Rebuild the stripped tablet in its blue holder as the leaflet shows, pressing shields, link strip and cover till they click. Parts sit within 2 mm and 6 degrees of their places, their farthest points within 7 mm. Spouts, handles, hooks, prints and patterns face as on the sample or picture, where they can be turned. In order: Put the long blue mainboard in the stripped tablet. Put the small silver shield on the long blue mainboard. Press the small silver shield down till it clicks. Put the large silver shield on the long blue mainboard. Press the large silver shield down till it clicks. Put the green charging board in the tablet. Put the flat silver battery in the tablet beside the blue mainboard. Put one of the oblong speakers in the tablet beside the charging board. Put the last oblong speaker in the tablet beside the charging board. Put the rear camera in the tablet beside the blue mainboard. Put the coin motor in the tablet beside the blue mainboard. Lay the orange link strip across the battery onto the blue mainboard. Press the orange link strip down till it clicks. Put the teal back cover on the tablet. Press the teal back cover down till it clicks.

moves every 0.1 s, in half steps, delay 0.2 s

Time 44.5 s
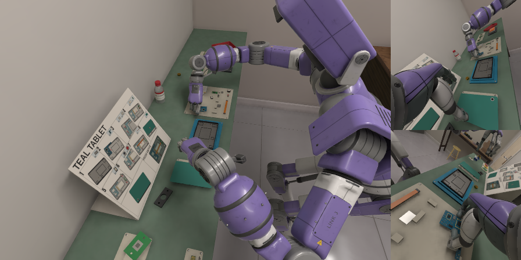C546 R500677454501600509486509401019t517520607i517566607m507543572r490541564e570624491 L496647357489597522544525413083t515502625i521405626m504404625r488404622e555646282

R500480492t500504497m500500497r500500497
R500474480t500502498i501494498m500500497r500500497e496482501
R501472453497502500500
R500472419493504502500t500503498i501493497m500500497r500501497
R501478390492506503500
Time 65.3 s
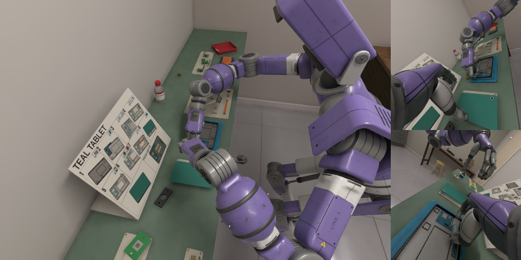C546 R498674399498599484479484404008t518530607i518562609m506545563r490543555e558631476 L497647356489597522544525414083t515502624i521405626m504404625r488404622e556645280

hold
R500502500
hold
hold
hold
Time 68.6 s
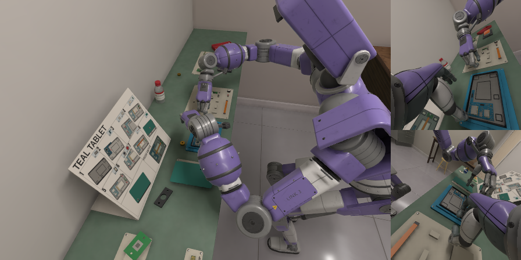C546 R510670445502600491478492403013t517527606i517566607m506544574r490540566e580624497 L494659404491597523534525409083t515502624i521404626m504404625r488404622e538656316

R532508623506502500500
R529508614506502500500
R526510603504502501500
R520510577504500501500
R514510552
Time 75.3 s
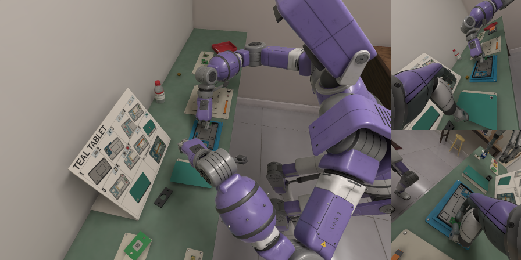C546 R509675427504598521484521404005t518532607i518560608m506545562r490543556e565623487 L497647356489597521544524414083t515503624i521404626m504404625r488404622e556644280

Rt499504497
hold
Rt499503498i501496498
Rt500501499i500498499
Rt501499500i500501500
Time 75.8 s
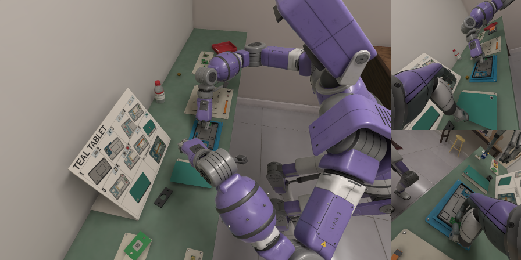C546 R509675427504598521484521404005t518532607i518560608m506545562r490543556e565624487 L497647356489597521544524414083t515503624i521404625m504404625r488404622e556644280

Rt501498500
Rt500497500i499503500
Rt500497500i500504500
Rt500497501
Rt500497500i500504501
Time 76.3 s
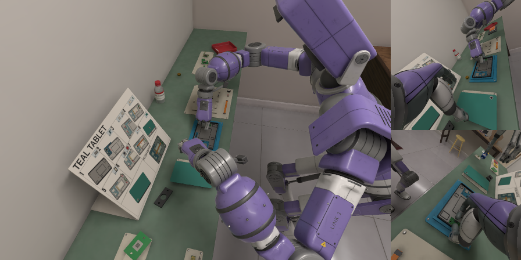C546 R509675427504598521484521404007t518531606i518560607m506545562r490543555e565624487 L497647356489597521544524414083t515503624i521404625m504404625r488404622e556644280

R500500500i499504501
R500494500
R500488503t500501500
R499480516499512501500t500502500m500500501r500500501
R499476533497528503500i500499500m500499505r500499505
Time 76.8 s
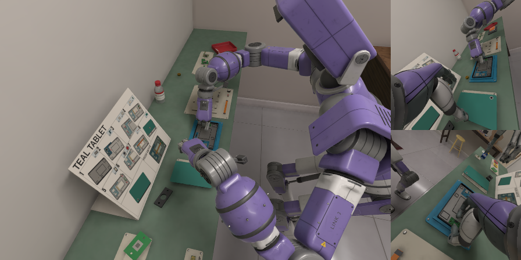C546 R509675427504598521484521404013t518527606i518565607m506545562r490543556e565624487 L497647356489597521544524414083t515503624i521404626m504404625r488404622e556644280

R495478565497548506500m500499506r500497506
R494482595494566509500t499501500m500500506r500498507
R495486617493578510500m500500506r500499505e590480559
R496490627493586510500m500500505r500500504e594478552
R494494630493588513500m500500504e588480541
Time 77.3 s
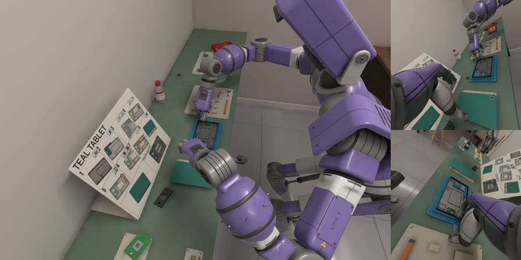C546 R509670439506598517454518413010t518529606i517565608m506544568r490540562e575621495 L497647356489597521544524414083t515503624i521404625m504404625r488404622e556644280

R494498633493590513500
R494502633493590513500m500500501
R495502629495588511500
R496506616495578511500
R497508598494566509500
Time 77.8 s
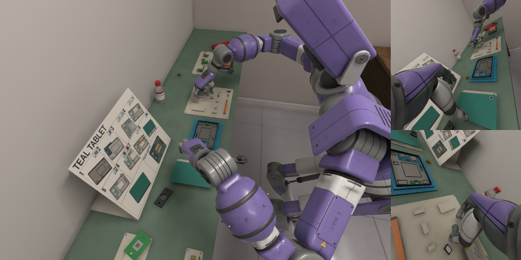C546 R507669472505600506405506470010t517529606i517565608m506544574r490540566e597617505 L497647356489597521544524414083t515503624i521404625m504404625r488404622e556644280

R497510567497548506500
R496510544499532504500
R500508520500516503500
hold
hold
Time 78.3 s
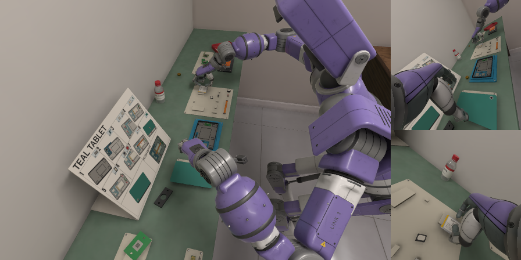C546 R506671493499600500402499521010t517529606i517565608m506544574r490540566e603617506 L497647356489597521544524414083t515503624i521404625m504404625r488404622e556644280

hold
R499500499
hold
hold
R499500499
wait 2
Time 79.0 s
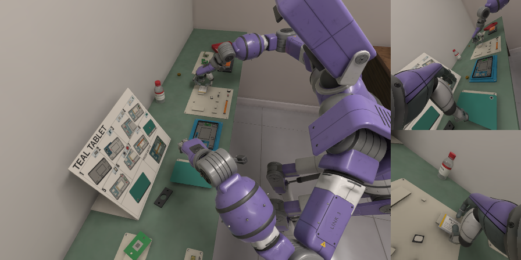C546 R506671494499600501403498524010t517529606i517565608m506544574r490540566e604617506 L497647356489597521544524414083t515503624i521404625m504404625r488404622e556644280

hold
R500506500t499494501i499505500
R500512500t499489502i499511500
R500516500t498488501i499512500
R500518500t499492500
R501518499
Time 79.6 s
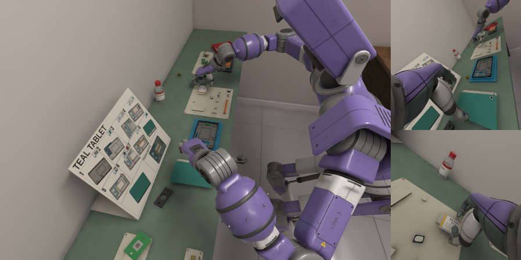C546 R506672494499600501403499524018t517524607i517570608m506544574r490540566e603617506 L497647356489597521544524414083t515503624i521404625m504404625r488404622e556644280

R501518499
R500512500
R500510500
hold
hold
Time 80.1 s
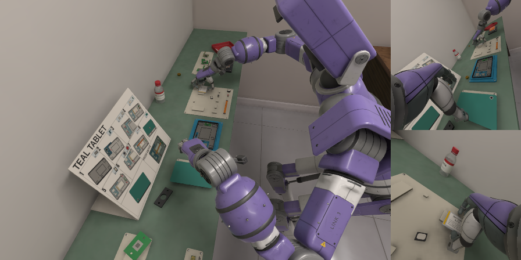C546 R506676494499600501403499524029t516516607i516578608m506544574r490540566e603618506 L497647356489597521544524414083t515503624i521404625m504404625r488404622e556644280

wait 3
R500500503
hold
R501500501
hold
hold
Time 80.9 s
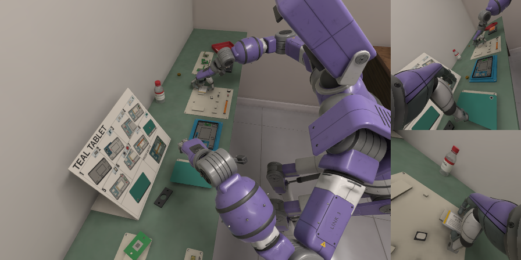C546 R506677494499600501403498524029t516516607i516578608m506544574r490540566e603619506 L497647356489597521544524414083t515503624i521404626m504404625r488404622e556644280

Rt501501499i500498500
Rt501503499i500496500
Rt500504499i500495500
Rt500505500i500495500
Ri501495500
Rt500500499i500498499
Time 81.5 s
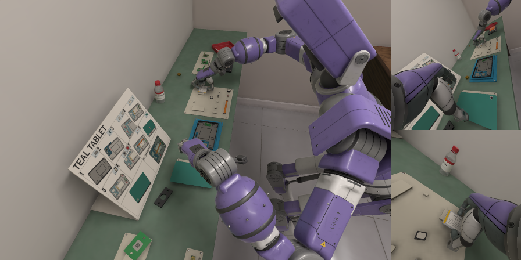C546 R506677494499600501403498524024t516519606i516574608m506544574r490540566e603619506 L497647356489597521544524414083t515503624i521404625m504404625r488404622e556644280

Rt500503499i500497498m500500498r500500498
Rm500500497r500500497
R500498500i500496499m500500497r500500497
R500492500t501504499i501495499m500500497r500500497
R500484497t501505499i501494499m500500497r500500497
R500476486t500506498i501493498m500500497r500500497
R499476469e492490500
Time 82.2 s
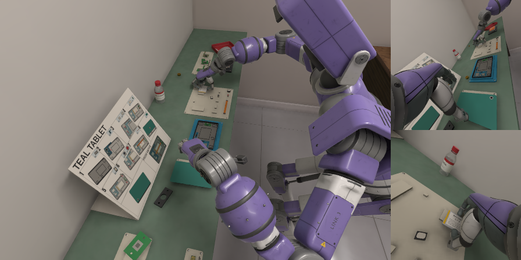C546 R506676494499600501403499524023t516520607i517573608m506544571r490540562e603618506 L497647356489597521544524414083t515503624i521404626m504404625r488404622e556644280

R499478438497500500500m500500497r500501497
R500480405
R499484383496498501500m500500497r500501498
R499488374496498501500
R499494368494498500500m500501498r500501499e439520480
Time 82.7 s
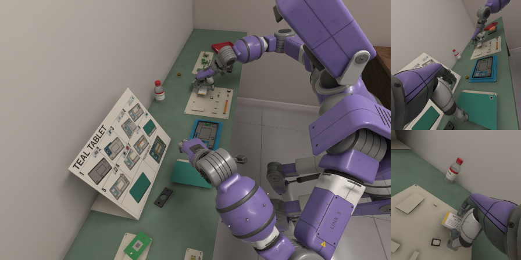C546 R506670482498600499403499524023t517520607i517573608m506544566r490541558e601618506 L497647356489597521544524414083t515503624i521404625m504404625r488404622e556644280

R499496368e429522473
R501500367497500500500e423526464
R501502370496500501500e421532455
R501506370494498500500e418534446
R499508374494498500500e420534439
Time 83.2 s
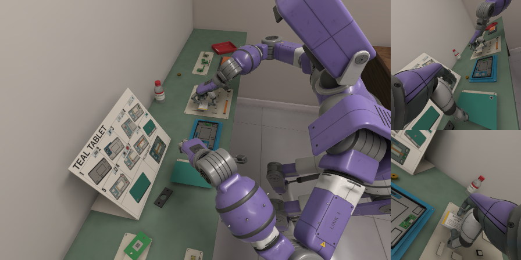C546 R506669449498600496403498523024t517520607i517573608m506545563r490542556e585623500 L497647356489597521544524414083t515503624i521404626m504404625r488404622e556644280

R501512384e427530438
R501514404497500500500
R500518434
R498518462499500501500
R500514483
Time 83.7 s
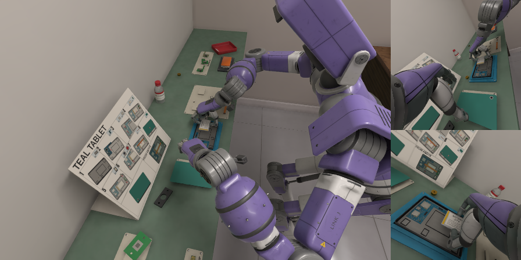C546 R507672417497600492402499522024t517520607i517573608m506545563r490542556e564633483 L497647356489597521544524414083t515503624i521404626m504404625r488404622e556644280

R501508496
hold
hold
hold
hold
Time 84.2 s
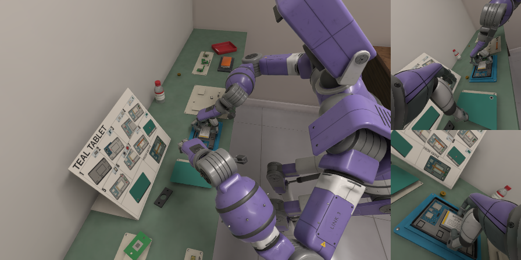C546 R507674414497600492403498522024t517520607i517573608m506545563r490542556e564634481 L497647356489597521544524414083t515503624i521404625m504404625r488404622e556644280

hold
R500504503486498503500
R501506504475498506500
R503508506479498505500
R501506501
R500506500
hold
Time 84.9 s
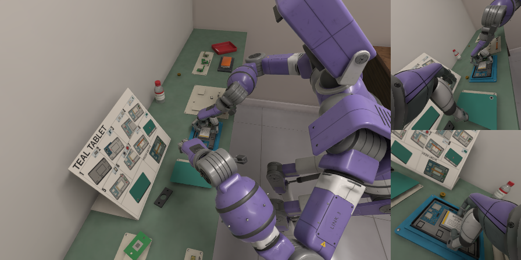C546 R507675414494598480402499521024t517520607i517573608m506545563r490542556e570636485 L497647356489597521544524414083t515503624i521404625m504404625r488404622e556644280

hold
hold
Rt500503499i501497499
Rt499500500i500499500
Rt500499500i500501500
Rt499498500i499502500
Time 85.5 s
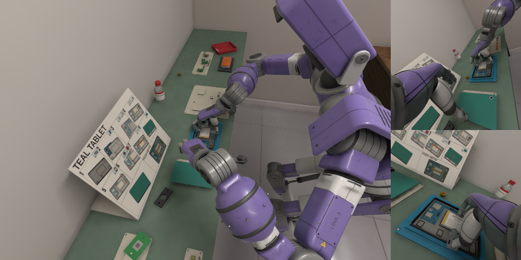C546 R507676414494598480402499521024t517520607i517573608m506545563r490542556e570636485 L497647356489597521544524414083t515503624i521404625m504404625r488404622e556644280

Rt499497500i499503500
Rt499496501i500503500
hold
Rt500497500
R500498500i500501500
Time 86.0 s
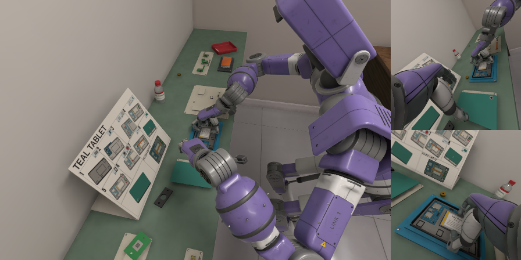C546 R507676414494598480402499521029t516516607i516576608m506545563r490542556e570636485 L497647356489597521544524414083t515503624i521404626m504404625r488404622e556644280

R500492500
R502484507501500501500
R505478518503500500500t500501500m500499505r500499504
R506476542506500500500m500500506r500499505e519472529
R511478575508498500500m500500506r500499505e543464547
R514486600508498500500t500501500m500500506r500499505e566460558
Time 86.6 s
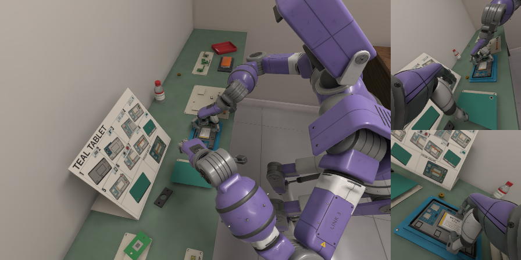C546 R507673415494598481402498521031t516515607i516577608m506544565r490542557e570635486 L497647356489597521544524414083t515503624i521404626m504404625r488404622e556644280

R519490616510496498500r500499505
R519496621510496498500
R520498623513496498500m500500501
R520502623513498498500
R520504620511498500500
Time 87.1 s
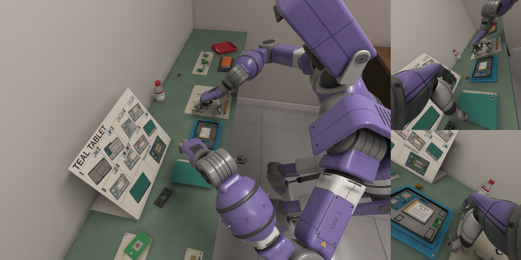C546 R511669444495599489402497518029t516516607i516577608m506544573r490540566e591623502 L497647356489597521544524414083t515503624i521404625m504404625r488404622e556644280

R519506613510498498500
R517508597510496498500
R511510575
R508512552506500500500
R505510530
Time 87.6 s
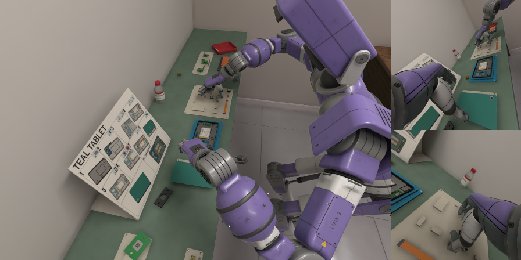C546 R516671472496600499401496515029t516516607i516577608m506544574r490540566e608616507 L497647356489597521544524414083t515503624i521404625m504404625r488404622e556644280

hold
hold
hold
hold
R500504500t500504499i500497499
R500508500t501510499i501491499
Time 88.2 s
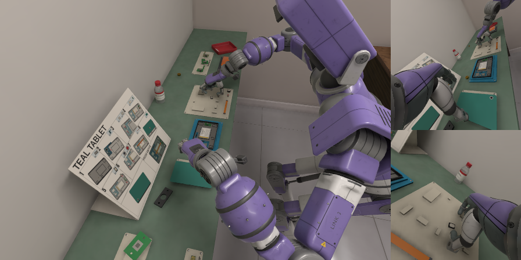C546 R517672477496600500401496515029t516516607i516577608m506544574r490540566e610616507 L497647356489597521544524414083t515503624i521404625m504404625r488404622e556644280

R500512500t501513499i501488500
R500514500t500502500i500499500
R500516500t500500499i500500499m500500499r500500498
R500516500t500496500i501496500m500500501r500500501e499496501
R500514500t500501500i500496500r500500501
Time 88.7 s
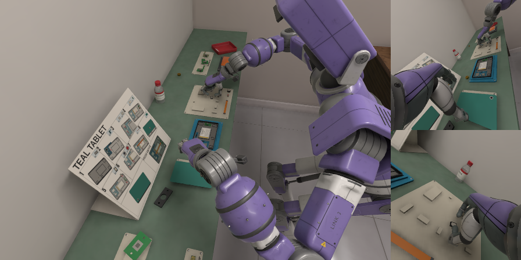C546 R517675477496600500401496515016t517526606i517569608m506544574r490540566e610616507 L497647356489597521544524414083t515503624i521404625m504404625r488404622e556644280

R500510500t500503501i500496501r500500501
R500510500t500504500
Rt500504500
Rt500500499i500498499
Rt501502499i501496498m500500498r500500498
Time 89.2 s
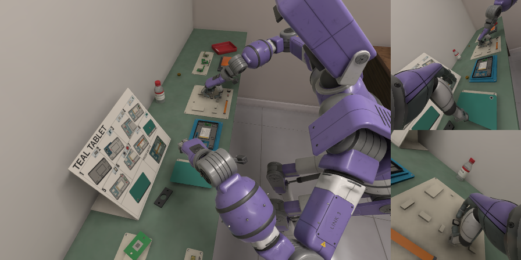C546 R517678477496600500401496515012t517528607i517565608m506544574r490540566e609616507 L497647356489597521544524414083t515503624i521404626m504404625r488404622e556644280

Rt500499500i500499500m500499500r500500499
Rt500502500i500498500m500500499
Ri500498501m500500501r500500501
Rt500504500i500495500
Rt500504500
Rt500504500i501495500
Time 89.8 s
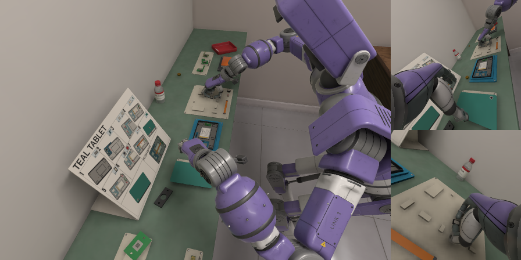C546 R517678477496600500401496515007t517530606i518562608m507544573r490540565e609617507 L497647356489597521544524414083t515503624i521404625m504404625r488404622e556644280

R500502500t500503500i501495500
Rt500503500i501495500
R500502500t500500499i500498498
Rt500503498i500497497m500500497r500500497
R500502500i501496497
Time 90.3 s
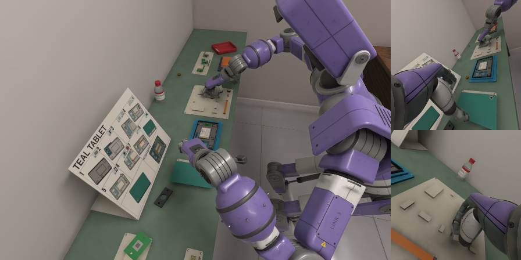C546 R517678477496600500401496515001t517534607i519557609m507544574r490540566e609617507 L497647356489597521544524414083t515503624i521404625m504404625r488404622e556644280

R500492500t501505498i501495497m500500497r500500497
R500484497500496500500m500500497r500500497
R498476490501488499500m500500497
R500474477503476497500m500500497r500500497
R499474452504456493500
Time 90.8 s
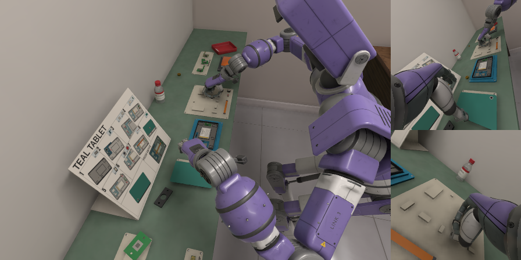C546 R517676477496600500401496514001t518534606i519557608m507544570r490540562e609616507 L497647356489597521544524414083t515503624i521404625m504404625r488404622e556644280

R499478426507440490500i501495498m500500497r500501497
R498484407508428489500
R500488397510422487500m500500497r500501498
R501492395508420486500
R501496392508418486500t500504498m500501498r500501499e412510473
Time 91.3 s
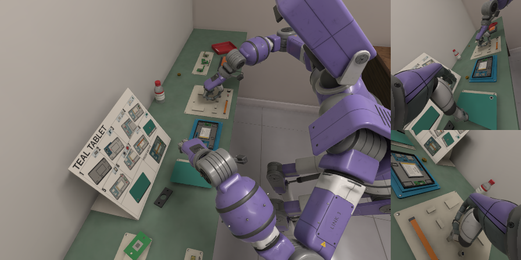C546 R517671463502600505404503473001t518534606i519557608m507544566r490541558e603616506 L497647356489597521544524414083t515503624i521404625m504404625r488404622e556644280

R501502392507418487500e406510465
R500506394507418487500e402512455 L500500500
R501512407508426489500e409514451
R502514421507438490500e421512452
R502518449504458493500
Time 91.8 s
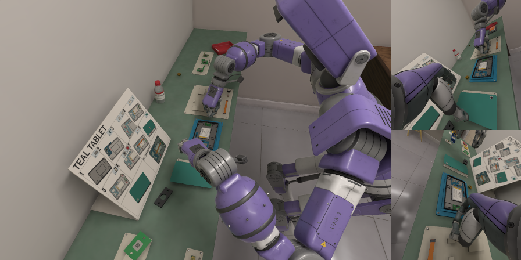C546 R517670437506599516445516418002t518534607i519557608m507545563r490542556e581620499 L497647356489597521544524414083t515503624i521404625m504404625r488404622e556644280

R500516472501474496500i501495497m500500499r500501499
R500514489501486499500
R500510497
hold
hold
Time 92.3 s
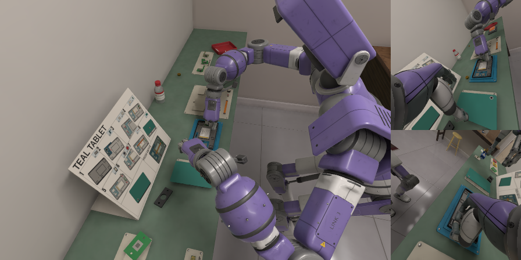C546 R518674424505598522479522405002t518534607i519557608m507545563r490543556e569622490 L497647356489597521544524414083t515503624i521404625m504404625r488404622e556644280

hold
hold
hold
R499502499497508494500
R497504497494516489500
R497506497
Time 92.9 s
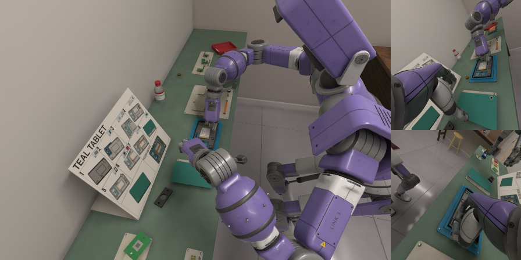C546 R518675425505598522479522405002t518534607i519557608m507545562r490543556e569622490 L497647356489597521544524414083t515503624i521404626m504404625r488404622e556644280

R499506499
hold
R500502500
hold
hold
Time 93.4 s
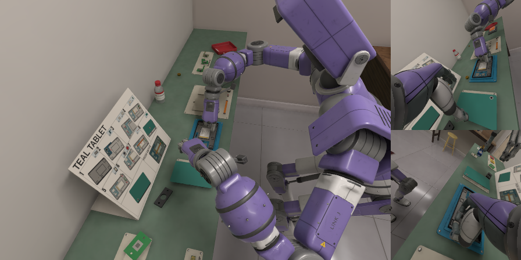C546 R517676424511598519473521406002t518534607i519556608m507545562r490543556e568623490 L497647356489597521544524414083t515503624i521404625m504404625r488404622e556644280

hold
Rt500503498i500496498
Rt500501499i500499499
Rt500499500i500501500
Rt500498500
Rt500497500i500502500
Rt500497501i500503500
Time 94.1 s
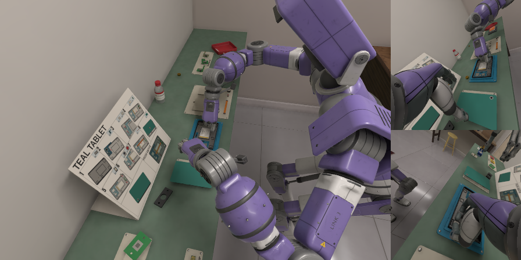C546 R517676424511598519473521406002t518534606i519557608m507545562r490543556e568623490 L497647356489597521544524414083t515503624i521404625m504404625r488404622e556644280

Rt500497500i500504500
Rt500497500i500504500
R500500500
R500494500
R501486501t500502500i499502501m500499511r500497510
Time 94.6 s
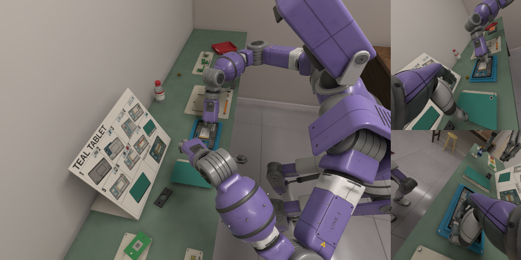C546 R517676424511598519473521406008t518530606i519560607m507545562r490543556e568623490 L497647356489597521544524414083t515503624i521404626m504404625r488404622e556644280

R504480513497500500500i500499500
R510478532496500501500t500504498i500496498m500500507r500499506
R521478565494498503500t500501500i499500500m499500503r500500503
R533480593492498503500
R541484615489498506500i500502501e601478556
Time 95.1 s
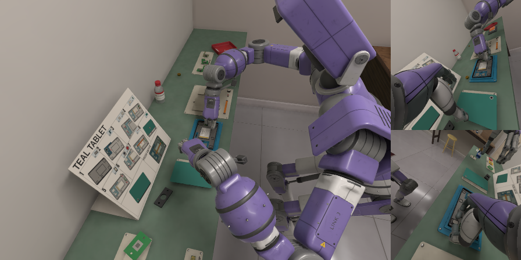C546 R518672427510598517473519406006t518531606i518561607m507544572r490540565e571622492 L497647356489597521544524414083t515503624i521404625m504404625r488404622e556644280

R543490622487496507500i500501500e607476551
R543494628487496507500e605476541
R545498629487496504500e599480529
R545500629487498504500e587476520
R545504627489498506500
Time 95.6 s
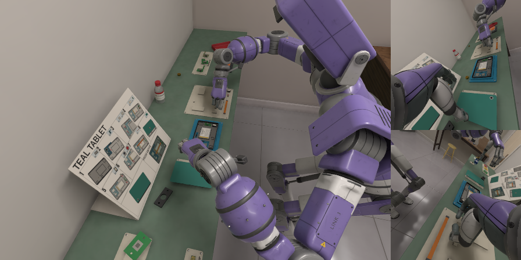C546 R528669454505600508475509404006t518531606i518562608m506543574r490540566e595617505 L497647356489597521544524414083t515503624i521404625m504404625r488404622e556644280

R540506614490496504500
R533508596492496503500
R522510566494498503500
R513510541497498503500
R506506517
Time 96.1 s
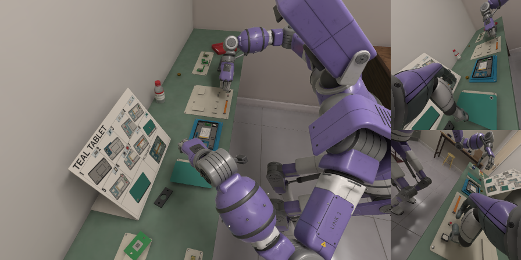C546 R538669484500600498477498403006t518531606i518562608m506543574r490540566e612613508 L497647356489597521544524414083t515503624i521404625m504404625r488404622e556644280

hold
R500500500
hold
L500500503
L506500517497500500500
L513502535493502502500
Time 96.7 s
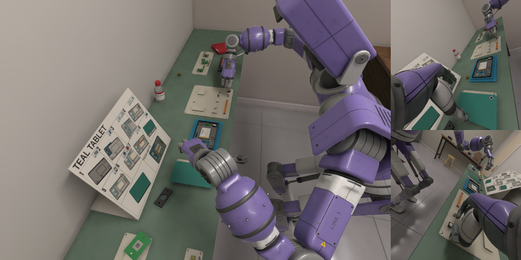C546 R540671489499600496478496402006t518531606i518562608m506543574r490540566e613613508 L497647356489597521544524414083t515503624i521404626m504404625r488404622e556644280

L526508562487504502500
L537518586483506500500
L543526605480508500500
L546530611479508502500
L547532615477508503500
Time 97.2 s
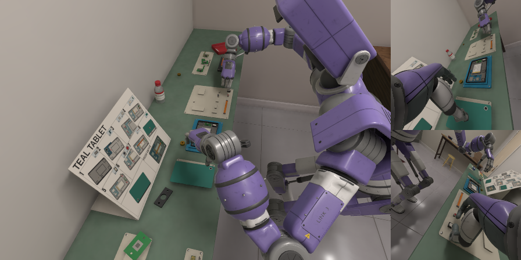C546 R540671489499600496478496402006t518531606i518562608m506543574r490540566e613613508 L504651373489599510541514410083t515503624i521404625m504404625r488404622e546646290

L547534612477508503500
L546538614477508503500
L546540608479508502500
L541540596480506500500
L534538580482506502500
